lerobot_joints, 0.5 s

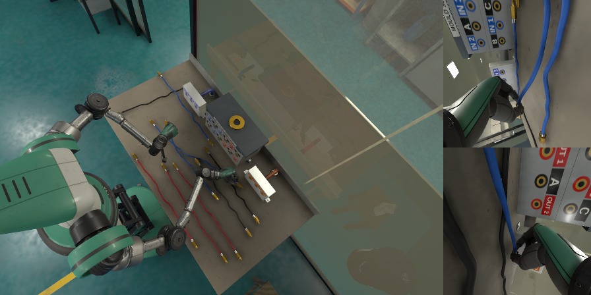R joints 42 17 -52 67 -22 -67 17, 638 -225 25, 22 -78 -59, 96 27 0, 0, tips 15 37 124, 16 58 125, 7 44 66, -10 40 58, -21 40 53. L joints 68 41 -101 104 7 -94 49, 498 244 56, 14 80 -59, -98 17 1, 0, tips 16 -37 124, 16 -58 125, 7 -44 64, -10 -42 57, -22 -41 52. Torso joints 338. Base. Camera 296 -366 1354, 28 25 -93, 81 -57 9
{"right_j1.pos": 42.4, "right_j2.pos": 16.7, "right_j3.pos": -51.9, "right_j4.pos": 66.6, "right_j5.pos": -21.6, "right_j6.pos": -67.0, "right_j7.pos": 16.8, "right_grip.pos": 0, "right_thumb_x.pos": 15.3, "right_thumb_y.pos": 37.4, "right_thumb_z.pos": 124.1, "right_index_x.pos": 16.0, "right_index_y.pos": 58.3, "right_index_z.pos": 125.0, "right_middle_x.pos": 6.6, "right_middle_y.pos": 44.2, "right_middle_z.pos": 66.0, "right_ring_x.pos": -9.6, "right_ring_y.pos": 40.2, "right_ring_z.pos": 58.4, "right_little_x.pos": -21.3, "right_little_y.pos": 40.3, "right_little_z.pos": 53.2, "left_j1.pos": 68.3, "left_j2.pos": 41.1, "left_j3.pos": -100.7, "left_j4.pos": 104.4, "left_j5.pos": 6.6, "left_j6.pos": -94.4, "left_j7.pos": 49.0, "left_grip.pos": 0, "left_thumb_x.pos": 15.5, "left_thumb_y.pos": -36.6, "left_thumb_z.pos": 124.0, "left_index_x.pos": 16.2, "left_index_y.pos": -58.5, "left_index_z.pos": 125.2, "left_middle_x.pos": 6.6, "left_middle_y.pos": -44.3, "left_middle_z.pos": 64.4, "left_ring_x.pos": -9.8, "left_ring_y.pos": -42.4, "left_ring_z.pos": 56.9, "left_little_x.pos": -22.0, "left_little_y.pos": -41.2, "left_little_z.pos": 51.9, "t1.pos": 337.8, "forward.pos": 0.0, "left.pos": 0.0, "turn_left.pos": 0.0}

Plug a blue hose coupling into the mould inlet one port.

{"right_j1.pos": 36.9, "right_j2.pos": 29.4, "right_j3.pos": -51.9, "right_j4.pos": 100.0, "right_j5.pos": -13.1, "right_j6.pos": -75.8, "right_j7.pos": 5.2, "right_grip.pos": 0, "right_thumb_x.pos": 16.3, "right_thumb_y.pos": 51.4, "right_thumb_z.pos": 119.1, "right_index_x.pos": 17.8, "right_index_y.pos": 46.0, "right_index_z.pos": 120.5, "right_middle_x.pos": 6.6, "right_middle_y.pos": 45.2, "right_middle_z.pos": 62.5, "right_ring_x.pos": -10.5, "right_ring_y.pos": 43.0, "right_ring_z.pos": 55.7, "right_little_x.pos": -21.6, "right_little_y.pos": 42.2, "right_little_z.pos": 50.5, "left_j1.pos": 75.4, "left_j2.pos": 48.8, "left_j3.pos": -101.2, "left_j4.pos": 119.9, "left_j5.pos": 7.0, "left_j6.pos": -90.3, "left_j7.pos": 40.0, "left_grip.pos": 0, "left_thumb_x.pos": 16.0, "left_thumb_y.pos": -41.8, "left_thumb_z.pos": 122.6, "left_index_x.pos": 17.2, "left_index_y.pos": -51.4, "left_index_z.pos": 123.2, "left_middle_x.pos": 6.5, "left_middle_y.pos": -44.3, "left_middle_z.pos": 64.6, "left_ring_x.pos": -9.8, "left_ring_y.pos": -42.4, "left_ring_z.pos": 57.9, "left_little_x.pos": -21.0, "left_little_y.pos": -41.2, "left_little_z.pos": 52.9, "t1.pos": 337.9, "forward.pos": 0.0, "left.pos": 0.0, "turn_left.pos": 0.0}
